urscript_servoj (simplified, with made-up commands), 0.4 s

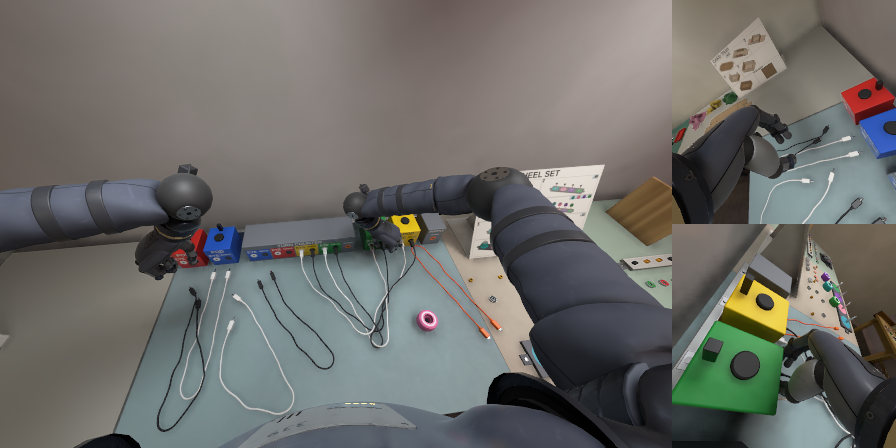R joints 81 20 -118 74 -103 93 -16, 536 -222 56, 2 -1 -100, -24 -97 0, 25, tips 15 27 124, 24 67 126, 6 67 125, -10 41 65, -21 39 58. L joints 99 51 -108 122 -100 114 -10, 420 300 244, 5 1 -100, 17 -99 0, 24, tips 15 -27 124, 23 -66 125, 6 -67 125, -10 -40 66, -21 -39 60. Torso joints 773. Base. Head -7 50. Camera 127 -9 680, 64 -8 -77, -12 -99 0
right: servoj([1.4125, 0.3561, -2.0544, 1.2987, -1.7987, 1.6276, -0.2843])
right: rq_move(188)
right: set_thumb([0.015, 0.027, 0.124])
right: set_index([0.024, 0.067, 0.126])
right: set_middle([0.006, 0.067, 0.125])
right: set_ring([-0.010, 0.041, 0.065])
right: set_little([-0.021, 0.039, 0.058])
left: servoj([1.7306, 0.8960, -1.8785, 2.1298, -1.7467, 1.9887, -0.1791])
left: rq_move(190)
left: set_thumb([0.015, -0.027, 0.124])
left: set_index([0.023, -0.066, 0.125])
left: set_middle([0.006, -0.067, 0.125])
left: set_ring([-0.010, -0.040, 0.066])
left: set_little([-0.021, -0.039, 0.060])
set_torso([0.773])
set_base([0.000, 0.000, 0.0000])
set_head([-0.1213, 0.8715])

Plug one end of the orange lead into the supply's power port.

right: servoj([1.5112, 0.4592, -2.0629, 1.5914, -1.7563, 1.6948, -0.1354])
right: rq_move(187)
right: set_index([0.024, 0.067, 0.125])
right: set_ring([-0.010, 0.041, 0.066])
left: servoj([1.7309, 0.8953, -1.8783, 2.1279, -1.7461, 1.9891, -0.1805])
left: set_index([0.024, -0.067, 0.125])
left: set_little([-0.021, -0.038, 0.060])
set_base([0.000, 0.000, 0.0007])
